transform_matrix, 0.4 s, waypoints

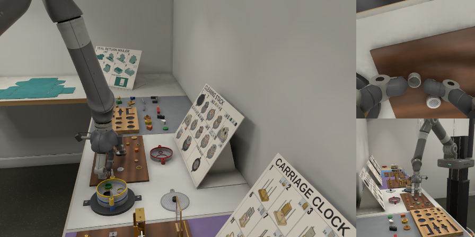R 487 -9 21, 0 0 -100, 63 78 0, 21, tips 0 -23 158, 30 124 157, 0 21 160, -30 125 157. Base. Camera 188 -901 613, 52 76 -38, 83 -56 2
matrix: -0.777 0.630 -0.004 0.487 0.630 0.777 0.000 -0.009 0.003 -0.003 -1.000 0.021; gripper: 0.021; thumb: 0.000 -0.023 0.158; index: 0.030 0.124 0.157; middle: 0.000 0.021 0.160; ring: -0.030 0.125 0.157
base: 0.000 0.000 0.000

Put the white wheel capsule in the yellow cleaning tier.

matrix: -0.775 0.632 0.000 0.487 0.632 0.775 0.003 -0.009 0.002 0.002 -1.000 0.021; gripper: 0.012; thumb: 0.000 -0.018 0.158; index: 0.030 0.125 0.157; middle: 0.000 0.017 0.161; ring: -0.030 0.125 0.156
base: 0.000 0.000 0.001
